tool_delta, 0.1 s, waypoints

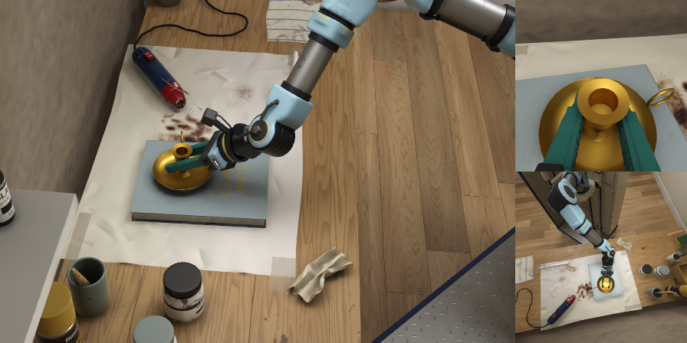R -137 1072 1089, -78 57 27, 33 0 94, 30. Camera 1136, 2 71 70, 100 -3 0

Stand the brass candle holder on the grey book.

R497501502499500501470
